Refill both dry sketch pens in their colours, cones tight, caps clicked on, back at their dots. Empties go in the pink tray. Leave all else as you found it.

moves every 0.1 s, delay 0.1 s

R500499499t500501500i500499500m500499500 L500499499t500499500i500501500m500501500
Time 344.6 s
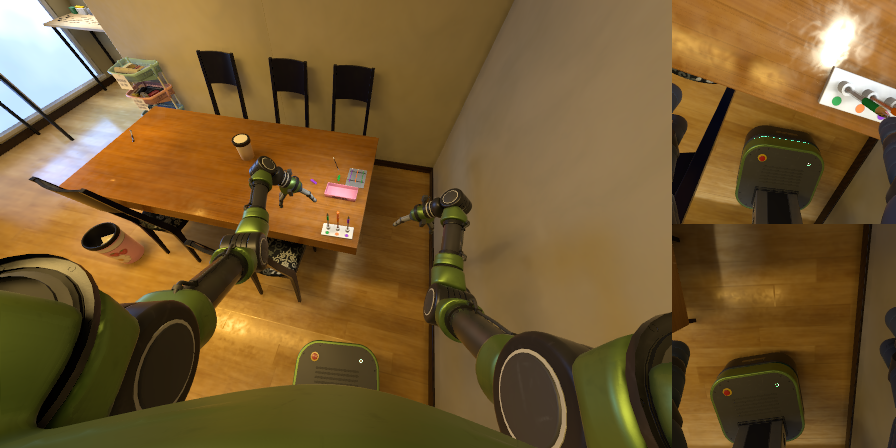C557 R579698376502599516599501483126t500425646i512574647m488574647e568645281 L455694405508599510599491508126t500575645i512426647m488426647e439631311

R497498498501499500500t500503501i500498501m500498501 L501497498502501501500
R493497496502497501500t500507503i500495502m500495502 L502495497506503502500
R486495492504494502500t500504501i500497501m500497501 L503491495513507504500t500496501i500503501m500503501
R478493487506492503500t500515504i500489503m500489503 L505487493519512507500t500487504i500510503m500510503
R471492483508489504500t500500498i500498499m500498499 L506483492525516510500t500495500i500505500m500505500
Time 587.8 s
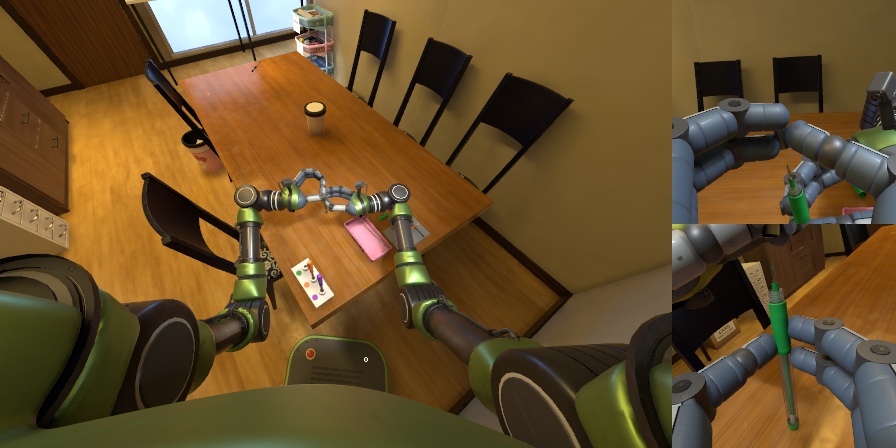C557 R491647374407509536537514592005t500488645i512510646m488510646e554647284 L490629378581485557559515421000t500510629i512494630m488491631e443653276

hold
hold
L501500499
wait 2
L500499499501500501500
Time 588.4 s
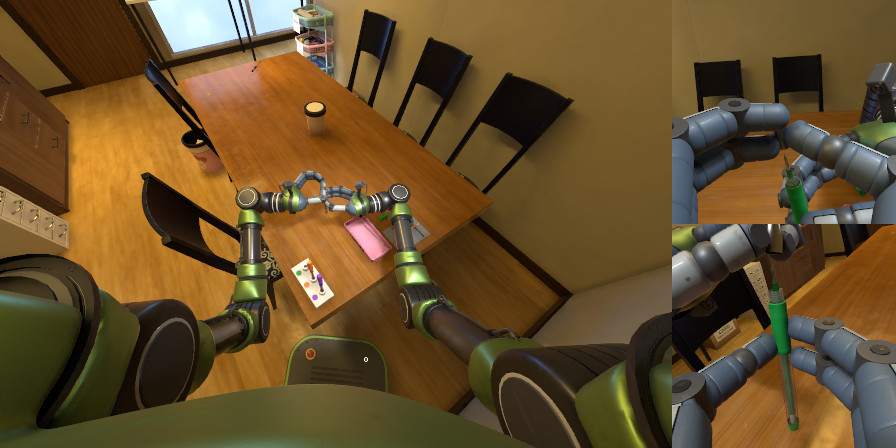C557 R491647374407509536537514592005t500488645i512510646m488510646e554647284 L490630378581485557559516421000t500510629i512494630m488491631e444654275

L500499498502500501500
L499499498504500503500
L499500498505500503500
L499500499506500504500
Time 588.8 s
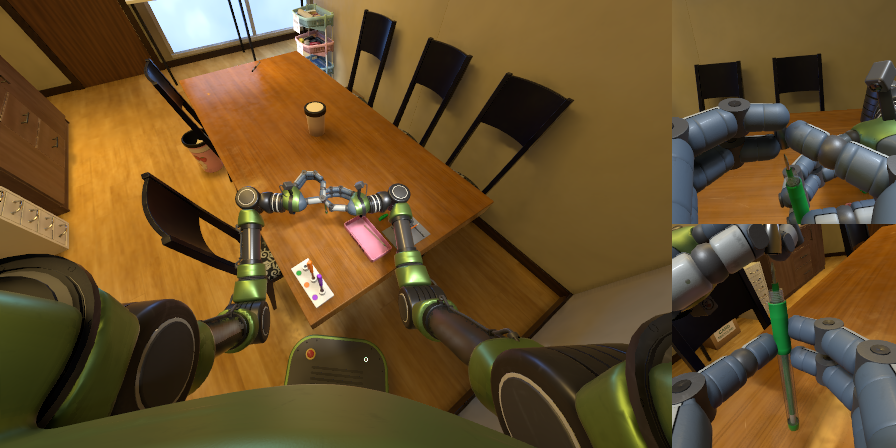C557 R491647374407509536537514592005t500488645i512510646m488510646e554647284 L490630378581485557559519421000t500510629i512494630m488491631e444654275

L500500498507501505500
L500500498508501505500
L500500498508501505500
L500500498507500505500
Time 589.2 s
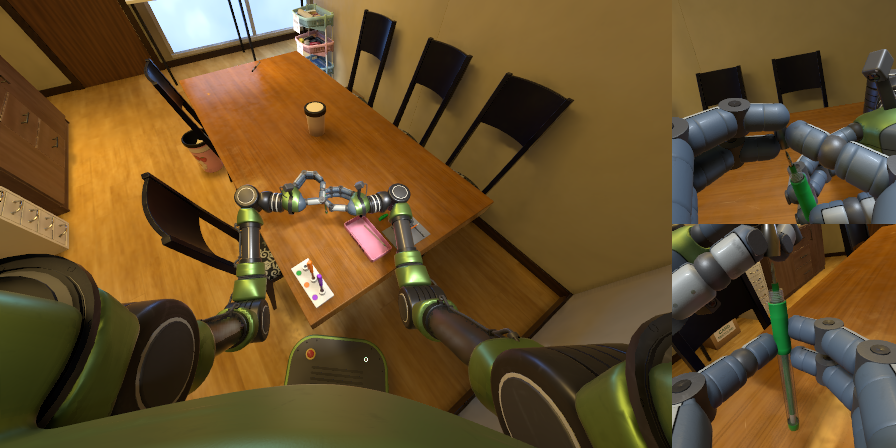C557 R491647374407509536537514592005t500488645i512510646m488510646e554647284 L490631377582485555557528423000t500510629i512494630m488491631e443653276

L500501498506500504500
L500503498
L500505498
L500505498501500501500
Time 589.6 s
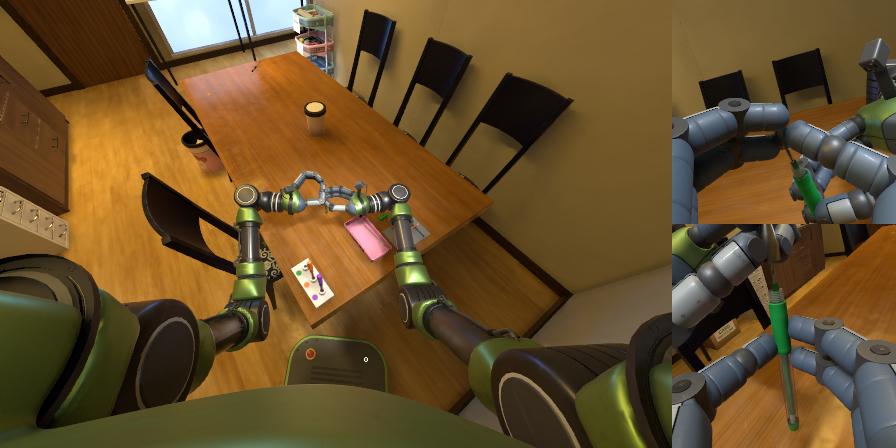C557 R491647374407509536537514592005t500488645i512510646m488510646e554647284 L490631377583485554556535425000t500510629i512494630m488491631e443653276

hold
L500502499
hold
L501500499
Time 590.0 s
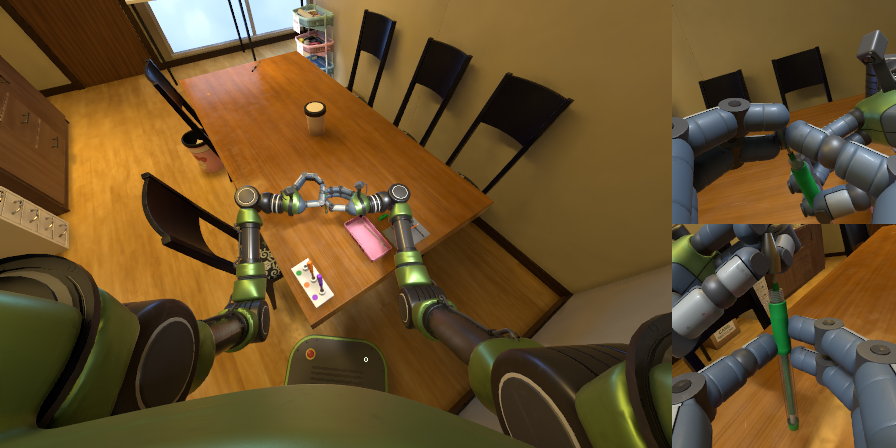C557 R491647374407509536537514592005t500488645i512510646m488510646e554647284 L490633377583485554556536425000t500510629i512494630m488491631e443653276

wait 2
L500500499
L500501498
L500503498
L501504498500500499500
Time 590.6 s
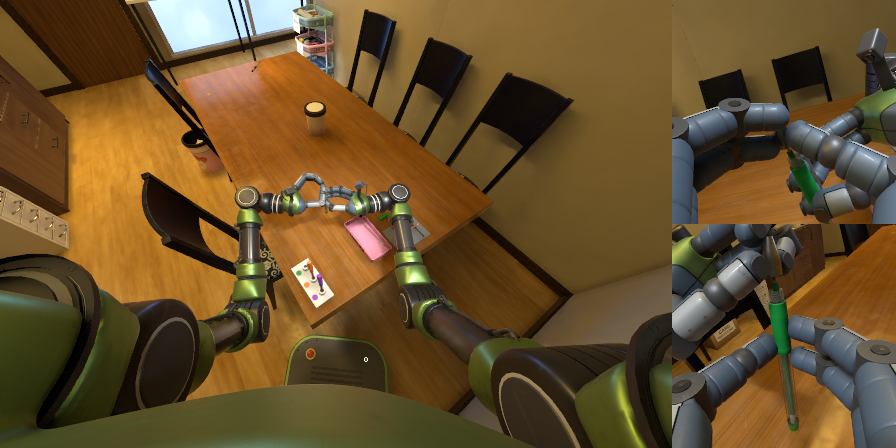C557 R491647374407509536537514592005t500488645i512510646m488510646e554647284 L490633377583485554556536425000t500510629i512494630m488491631e443653276

L501505498
L501505498
L501504498
L501504498
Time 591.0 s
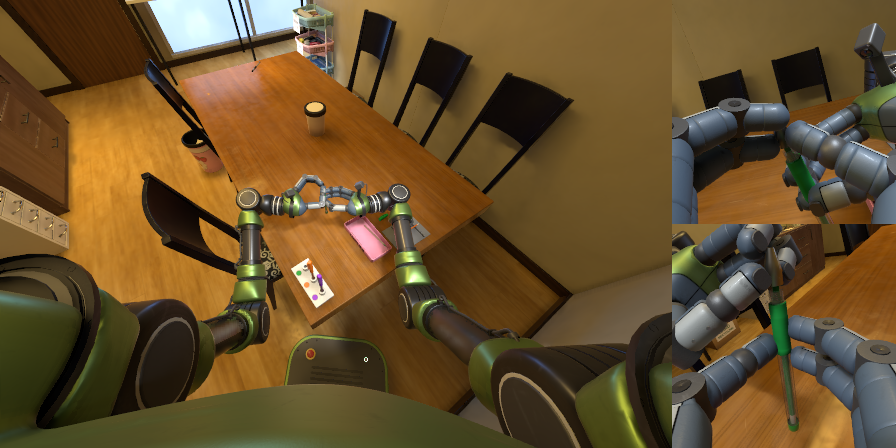C557 R491647374407509536537514592005t500488645i512510646m488510646e554647284 L490635376583484554556536425000t500509629i512494630m488491631e443654275

hold
L500503498
hold
hold
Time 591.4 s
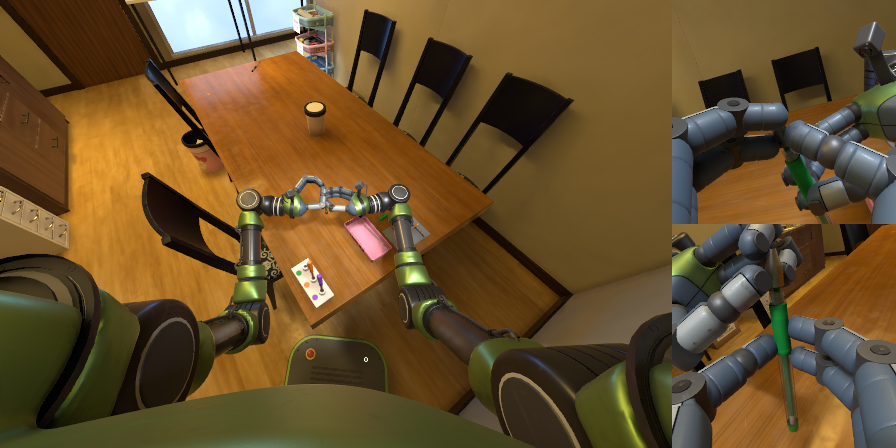C557 R491648374407509536537514592005t500488645i512510646m488510646e554647284 L490635376583484554556536425000t500509629i512493630m488491632e443654275

hold
L500501499
L500500499
L500498499
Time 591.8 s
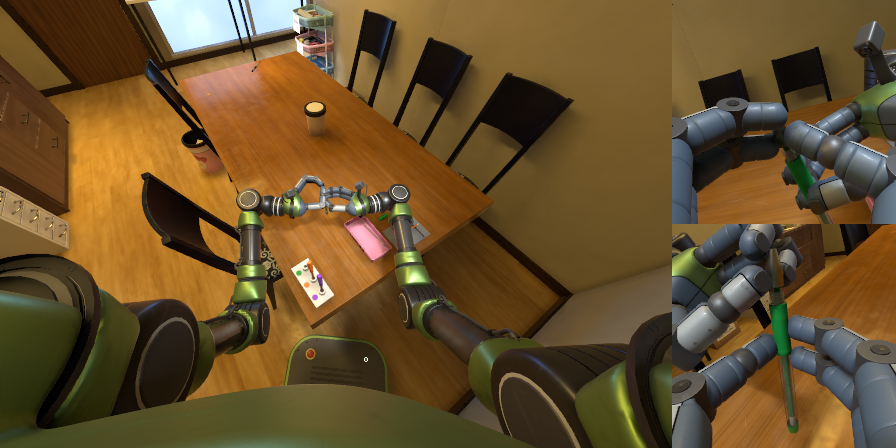C557 R491647374407509536537514592005t500488645i512510647m488510646e554647284 L490635376583484554556536425000t500509629i512493630m488490632e443654275

R500498499 L500497499
L500496499
Lt500499500i500502499m500505497
L500497499
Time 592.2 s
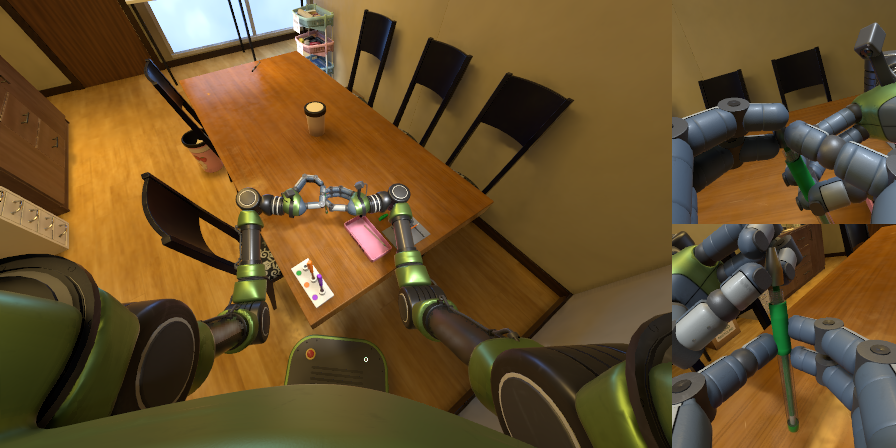C557 R491647374407509536537514592005t500488645i512510646m488510646e554647284 L490634376583484554556536425000t500509629i512494630m488491631e443654275

hold
hold
hold
Lt500499499i500499500
hold
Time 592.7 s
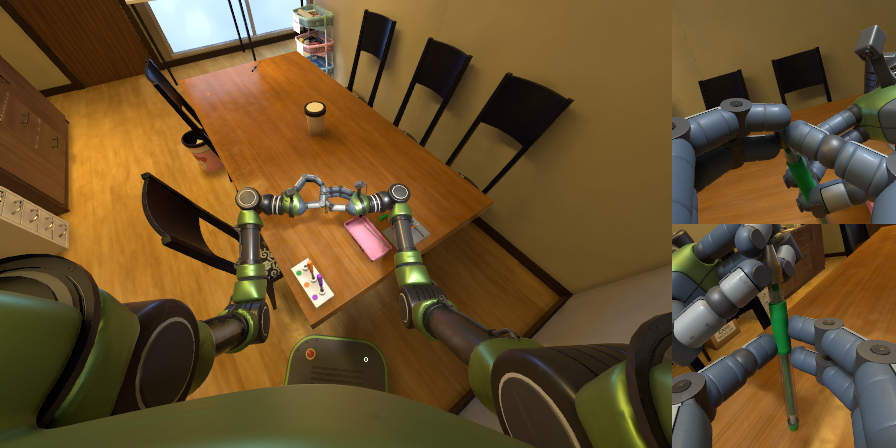C557 R491647374407509536537514592005t500488645i512510646m488510646e554647284 L490634376583484554556536425000t500510630i512495629m488491631e443654275

L500499499499500500500
hold
L499499500
L499499500499500500500
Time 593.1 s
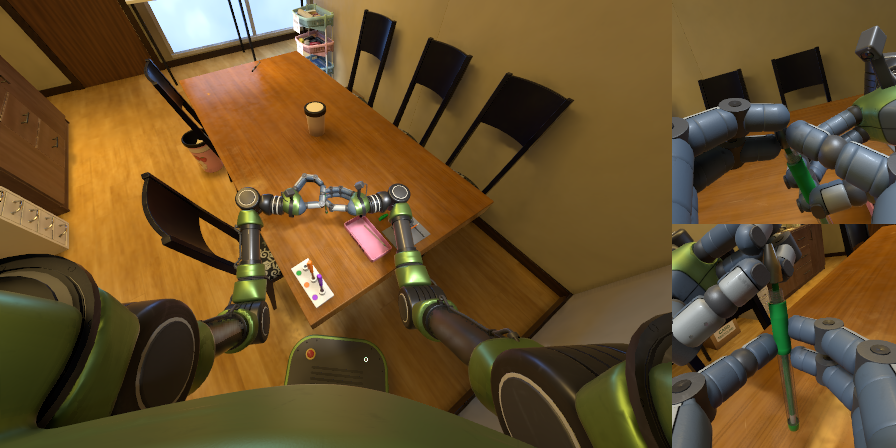C557 R491647374407509536537514592005t500488645i512510646m488510646e554647284 L490634376583485554556535425000t500510630i512494629m488491631e443654275

hold
L500500499
hold
L501501498
L501502498
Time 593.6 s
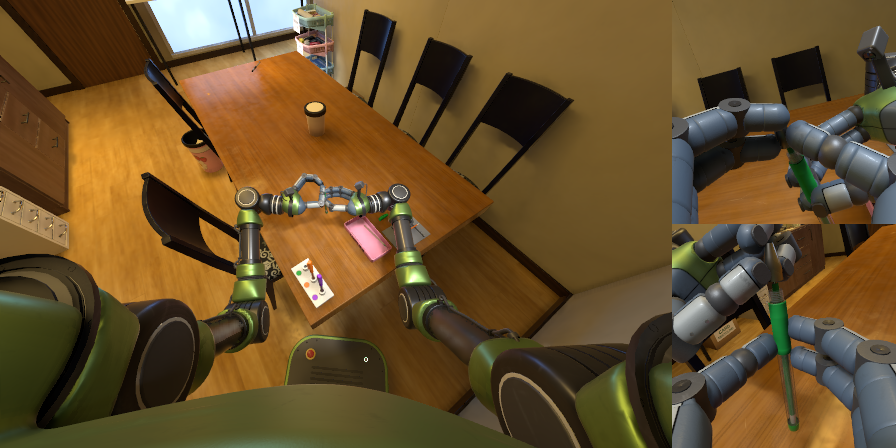C557 R491647374407509536537514592005t500488645i512510646m488510646e554647284 L489634377583485554556534424000t500510630i512494629m488491631e443654275

hold
hold
hold
hold
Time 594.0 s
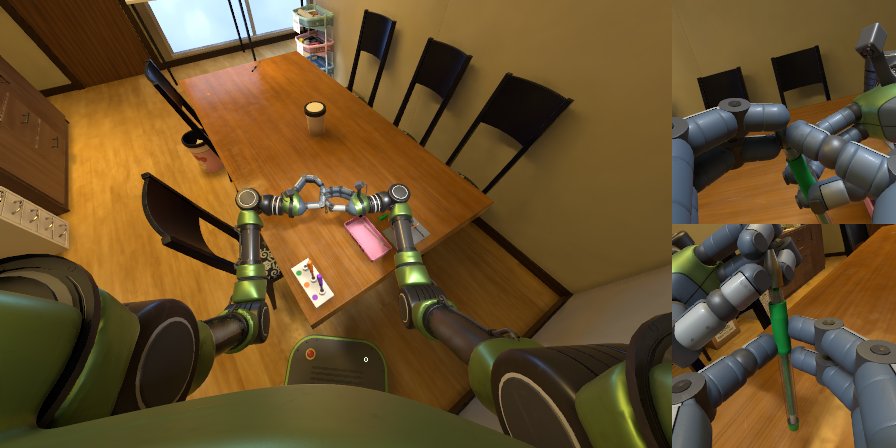C557 R491647374407509536537514592005t500488645i512510646m488510646e554647284 L490635377583485554556534424000t500510630i512494629m488491631e443654275

hold
L500500499
L500501499
hold
L500501499
L500501499501500501500
hold
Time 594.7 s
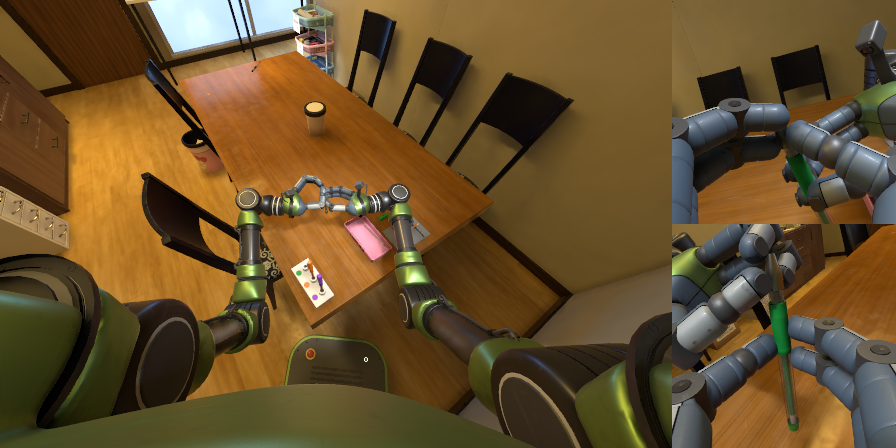C557 R491647374407509536537514592005t500488645i512510646m488510646e554647284 L489635377583485554556534424000t500510630i512494629m488491631e443654275

hold
hold
L501499499
hold
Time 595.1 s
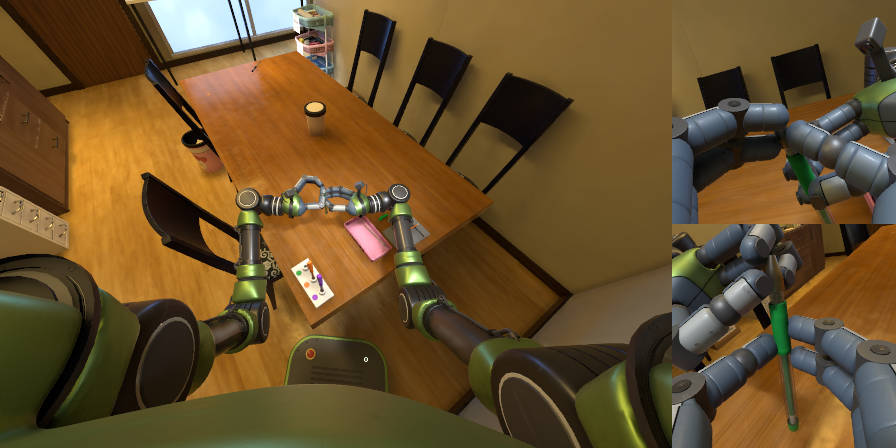C557 R491647374407509536537514592005t500488645i512510646m488510646e554647284 L489636377583486554556535425000t500510630i512494629m488491631e443654275

L501499498501500501500
L501500498501500502500
L501500498501500502500
L501501499501500502500
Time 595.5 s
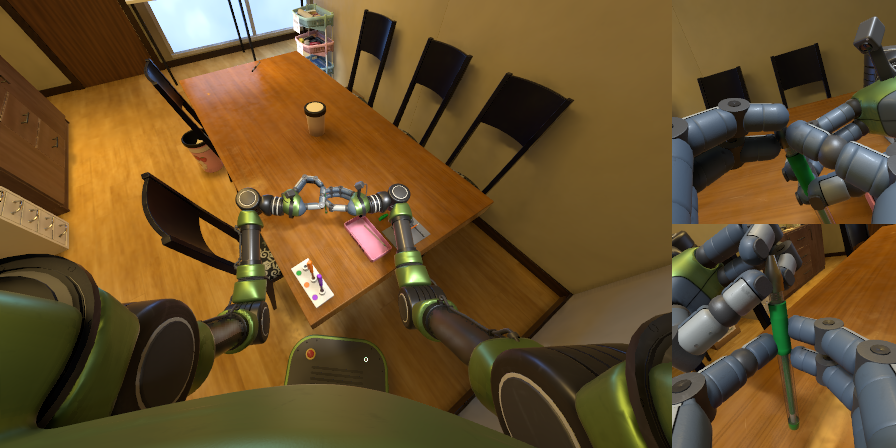C557 R491647374407509536537514592005t500488645i512510646m488510646e554647284 L490636376583486554555537425000t500510630i512494629m488491631e443654275

hold
L501502499
hold
L500501498
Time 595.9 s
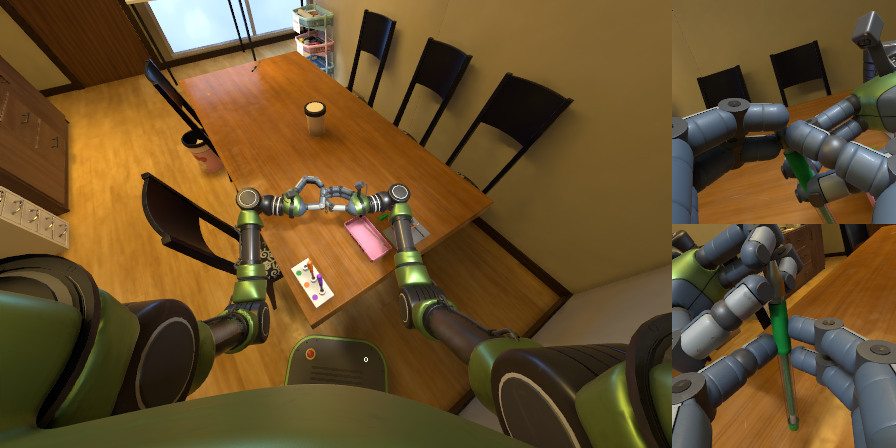C557 R491647374407509536537514592005t500488645i512510646m488510646e554647284 L490636376583487554555538425000t500510629i512494629m488491631e443654275

hold
hold
hold
Lm500503498
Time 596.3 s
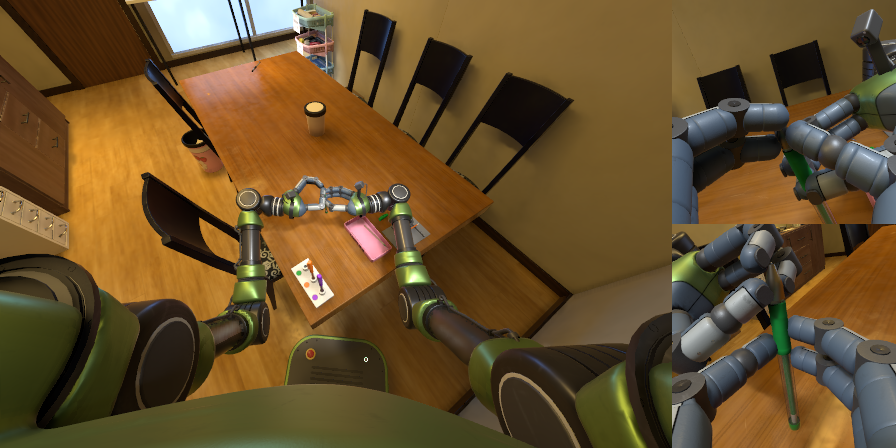C557 R491647374407509536537514592005t500488645i512510646m488510646e554647284 L490636376583487554555538425000t500510629i512494629m488491631e443654275

Lt500499500m500501499
Lt500501500i500499500m500499500
Lt500503500i500498500m500498500
Lt500504500i500496500m500496500
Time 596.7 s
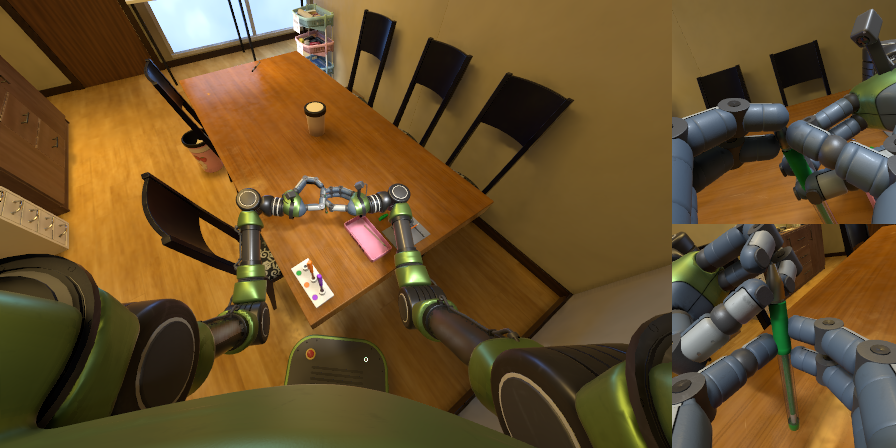C557 R491647374407509536537514592005t500488645i512510646m488510646e554647284 L490637376583487554555538425001t500510630i512494629m488491631e443654275

Lt500505500i500495500m500495500
Lt500510500i500487501m500489500
hold
hold
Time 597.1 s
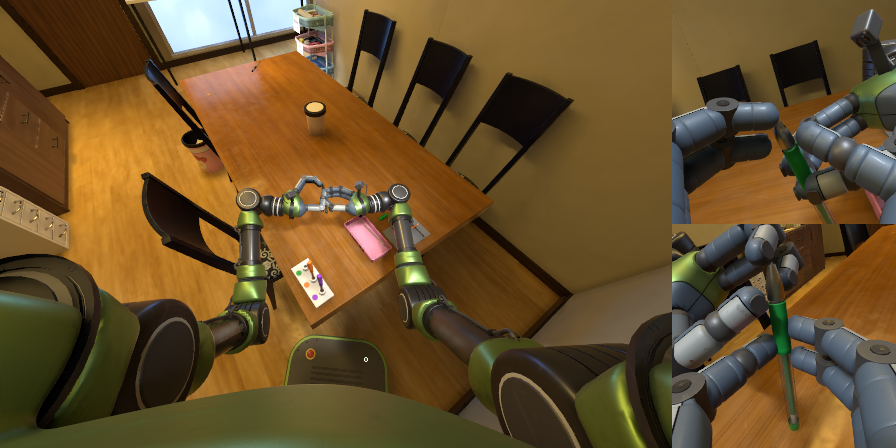C557 R491647374407509536537514592005t500488645i512510646m488510646e554647284 L490637376583487554555538425017t500518630i512486630m488483631e443654275

hold
hold
Li500499500
Lm500500499
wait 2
L498499498
L496500496
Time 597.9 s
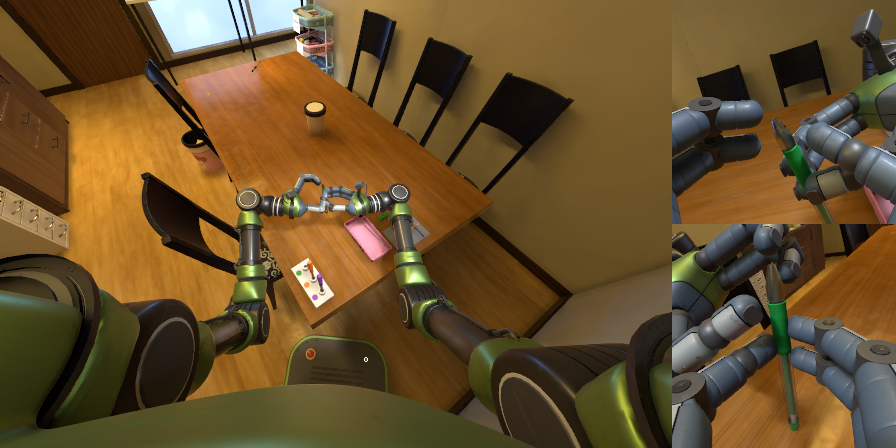C557 R491647374407509536537514592005t500488645i512510646m488510646e554647284 L490637376583487554555538425026t500522630i512479630m488479630e443654275

L491501493
L487501490
L481501487
L476500483
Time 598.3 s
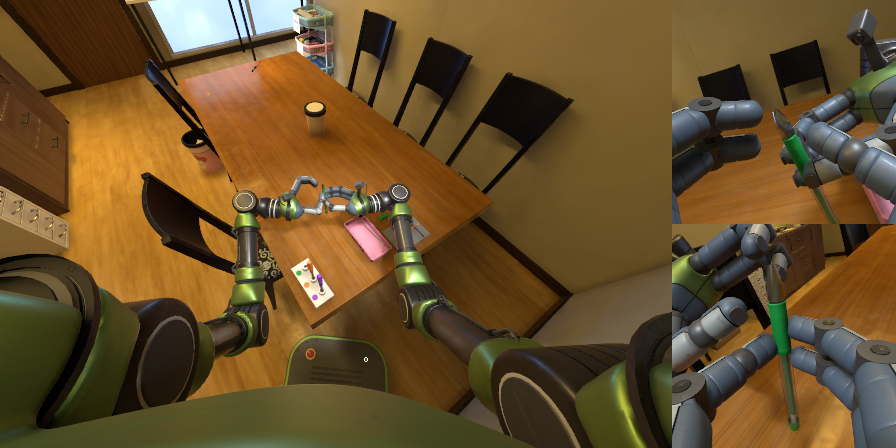C557 R491647374407509536537514592005t500488645i512510646m488510646e554647284 L487637375583487554555538425026t500522630i512479630m488479630e443654273

L471499481
L470498480
L474497482
L480498486
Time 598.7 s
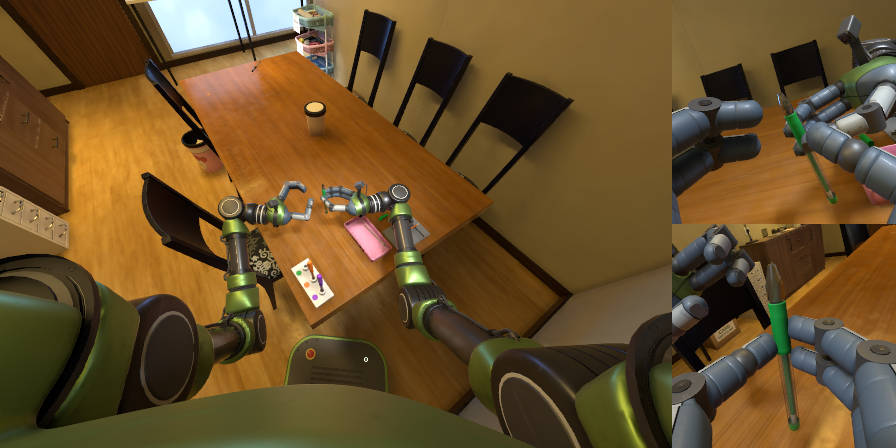C557 R491647374407509536537514592005t500488645i512510646m488510646e554647284 L477637368583487554555538425026t500522630i512479630m488479630e442655269

L489499491
L495499495
hold
hold
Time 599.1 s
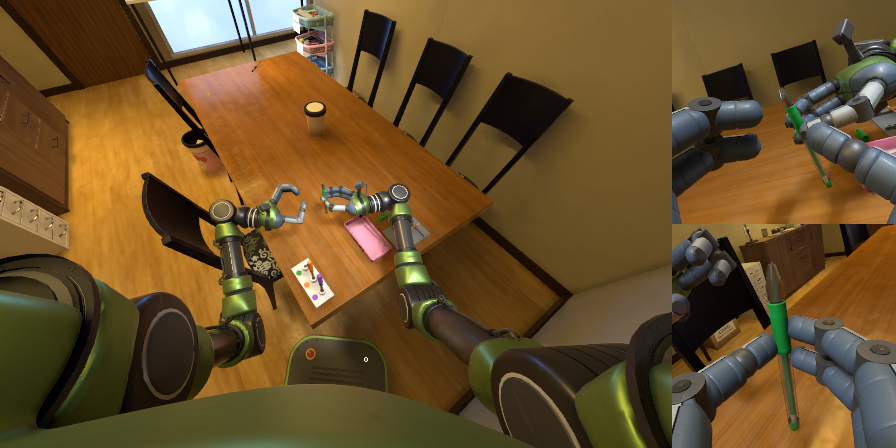C557 R491647374407509536537514592005t500488645i512510646m488510646e554647284 L473637365583487554555538425026t500522630i512479630m488479630e441655267

hold
Lt500502502i500498502m500498502
Lt500514511i500487511m500487511
Lt500533517i500468517m500468517
Lt500545514i500459515m500459515
Lt500538506i500463507m500464507
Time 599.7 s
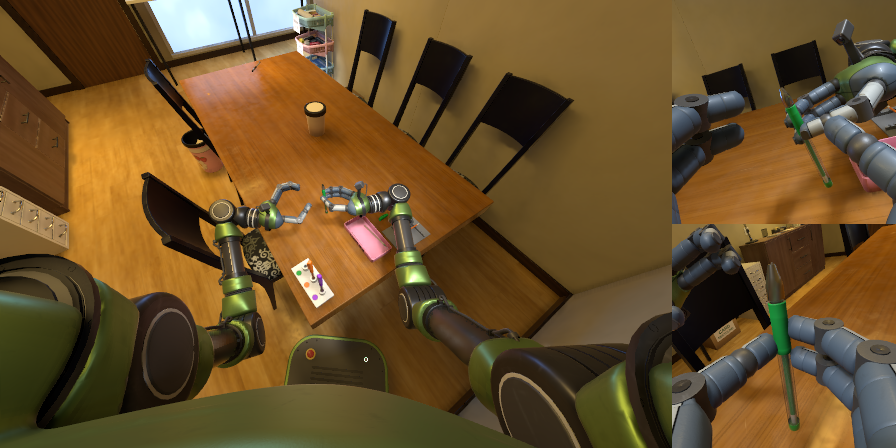C557 R491647374407509536537514592005t500488645i512510646m488510646e554647284 L473637365583487554555538425067t500543644i512459645m488459645e441655267

hold
Lt500510498i500487498m500487498
hold
hold
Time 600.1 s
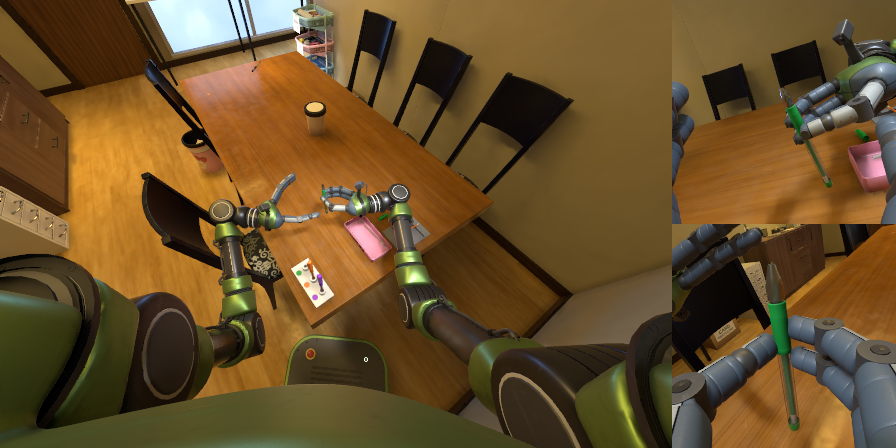C557 R491647374407509536537514592005t500488645i512510646m488510646e554647284 L473637365583487554555538425126t500574646i512428648m488429647e441655267

R500499501502499499500 L501499500499500499500t500498501i500501500m500501500
R500500503504500498500 L501500502497500498500t500495502i500503501m500504501
R500501507507500495500 L501501504493499496500t500498500i500501500m500501500
R501502510510500493500 L501502505490498495500t500497501i500502501m500501501
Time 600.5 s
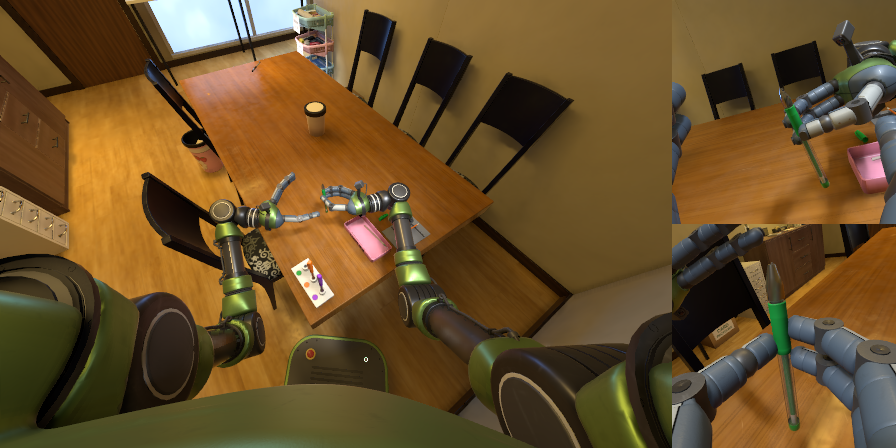C557 R491647375407510536537511592005t500488645i512510646m488510646e554646285 L473637366583487554555535425126t500572647i512428647m488429647e441655267

R501501513512500491500 L501502506487497493500t500500499i500501499m500501499
R501501515513500490500 L502502507486497493500t500497499i500503499m500503499
R500502516514501489500 L502502508485497492500t500498499
R500502516514501489500 L502502508485497492500t500494499i500506499m500503499
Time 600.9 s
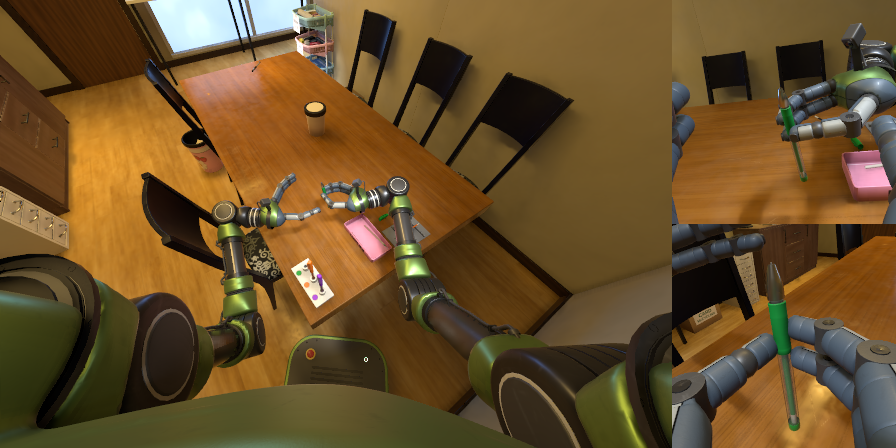C557 R491648380408514537537495593005t500488645i512510646m488510646e554644288 L474638369580489559560520422121t500569646i512431647m488431647e441655267

R500503516514501489500 L502502508485497492500t500496500i500504500m500505500
R501502516514500489500 L502503507485497492500t500496500i500505500m500505500
R501502516515500489500 L502503507486497492500t500496500i500505500m500505500
R501502515515500489500 L501503507486497492500t500496500m500505500
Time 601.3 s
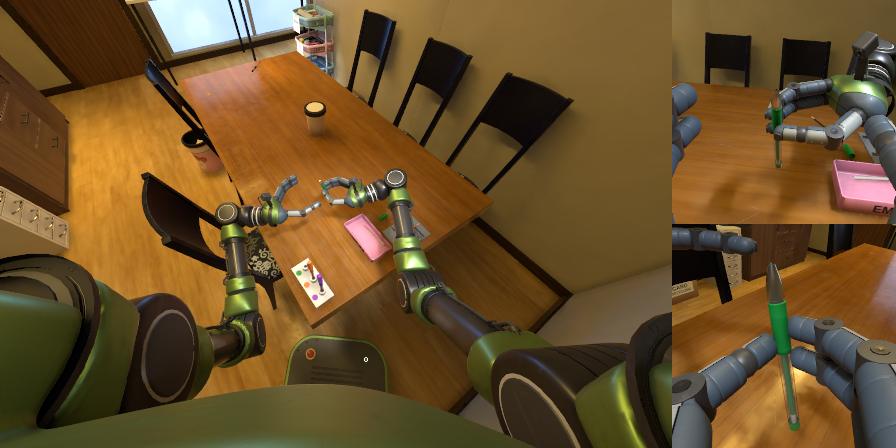C557 R491649386411519541536475590005t500488645i512510646m488510646e553642292 L474639372577492563563500423111t500565646i512436647m488436647e442655267

R500502515514501489500 L501502508485497492500t500496500i500505500m500505500
R500502516514501489500 L501502508485497492500t500496500i500505500m500505500
R500503516514501489500 L502502508485497492500t500496500i500505500m500505500
R500503516514500489500 L502502508486496492500t500492500i500505500m500505500
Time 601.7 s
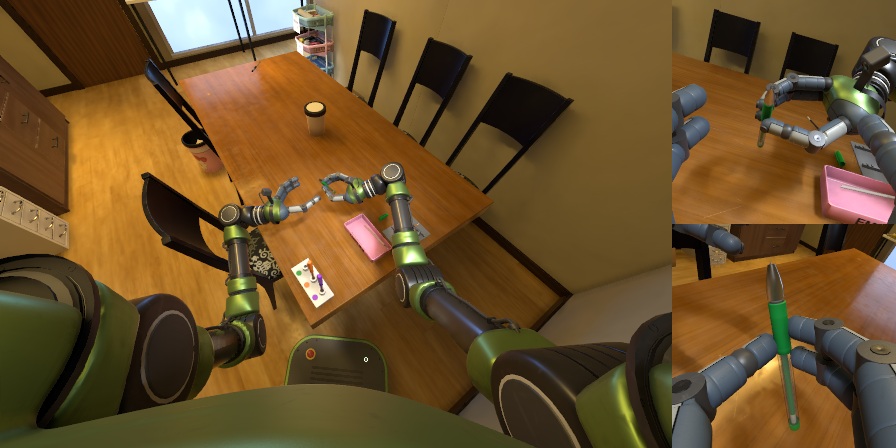C557 R491651391413523544532456584005t500488645i512510646m488510646e552640295 L474640375575496567565481426100t500559646i512442647m488442647e442655267

R500502516514500489500 L502502508485496492500t500496500i500505500m500505500
R501502515514500489500 L502502508485497492500t500493500i500505500m500505500
R501502515515501489500 L502502507485497492500t500496500i500505500m500505500
R500502515515501489500 L501502508486497492500t500492500i500505500m500505500
